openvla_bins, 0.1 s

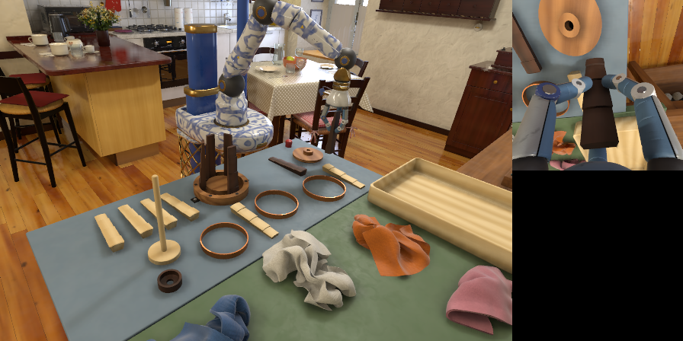R 298 -164 1243, -4 88 48, 100 1 7, 16, tips 0 -17 146, 15 6 147, -13 7 147. Base. Camera 598, 4 -87 -49

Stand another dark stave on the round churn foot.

113 126 120 128 147 139 2 128 128 128 128 128 128 128 128 128 128 128 128
